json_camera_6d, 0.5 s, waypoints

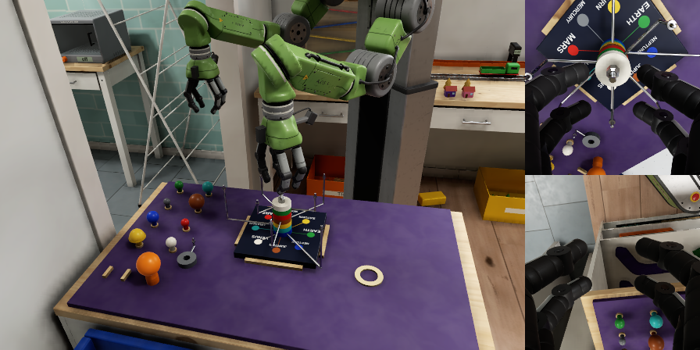R -167 -208 1237, 6 85 52, 94 13 -32, 39, tips 19 -28 147, 18 27 147, -18 28 147, -18 -28 147. L 39 11 867, 6 85 52, 50 43 -75, 38, tips 19 27 146, 18 -27 146, -18 -27 146, -18 27 146. Base. Camera 1408, -6 -85 -52
{"right": {"position": [-0.167, -0.208, 1.237], "rotation": [0.346, -0.503, 0.792, 0.936, 0.134, -0.324], "gripper": 0.039, "thumb": [0.019, -0.028, 0.147], "index": [0.018, 0.027, 0.147], "middle": [-0.018, 0.028, 0.147], "ring": [-0.018, -0.028, 0.147]}, "left": {"position": [0.039, 0.011, 0.867], "rotation": [0.863, -0.304, 0.404, 0.502, 0.426, -0.752], "gripper": 0.038, "thumb": [0.019, 0.027, 0.146], "index": [0.018, -0.027, 0.146], "middle": [-0.018, -0.027, 0.146], "ring": [-0.018, 0.027, 0.146]}, "base": [0.000, 0.000, 0.000]}

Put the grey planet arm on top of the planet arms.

{"right": {"position": [-0.167, -0.207, 1.237], "rotation": [0.346, -0.503, 0.792, 0.936, 0.134, -0.324], "gripper": 0.039, "thumb": [0.019, -0.028, 0.147], "index": [0.018, 0.027, 0.147], "middle": [-0.018, 0.028, 0.147], "ring": [-0.018, -0.027, 0.147]}, "left": {"position": [0.039, 0.007, 0.864], "rotation": [0.863, -0.305, 0.404, 0.503, 0.425, -0.753], "gripper": 0.038, "thumb": [0.019, 0.027, 0.146], "index": [0.018, -0.027, 0.146], "middle": [-0.018, -0.026, 0.146], "ring": [-0.018, 0.027, 0.146]}, "base": [0.001, -0.001, 0.010]}
